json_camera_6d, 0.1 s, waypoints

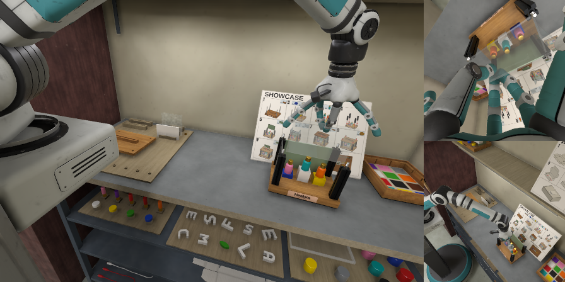R 336 -43 579, 7 83 55, 33 -54 78, 0, tips 0 -8 147, 112 -36 130, 6 6 147, -4 6 150, -110 -36 131. Base. Camera 486, 6 -89 -46
{"arm": {"position": [0.336, -0.043, 0.579], "rotation": [-0.942, -0.121, 0.311, 0.326, -0.538, 0.777], "gripper": 0.000, "thumb": [0.000, -0.008, 0.147], "index": [0.112, -0.036, 0.130], "middle": [0.006, 0.006, 0.147], "ring": [-0.004, 0.006, 0.150], "little": [-0.110, -0.036, 0.131]}, "base": [0.000, 0.000, 0.000]}

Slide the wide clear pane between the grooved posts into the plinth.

{"arm": {"position": [0.333, -0.038, 0.582], "rotation": [-0.941, -0.094, 0.324, 0.322, -0.538, 0.779], "gripper": 0.021, "thumb": [0.000, 0.017, 0.128], "index": [0.112, -0.036, 0.129], "middle": [-0.010, -0.013, 0.130], "ring": [0.013, -0.018, 0.130], "little": [-0.111, -0.036, 0.129]}, "base": [0.000, 0.001, 0.000]}
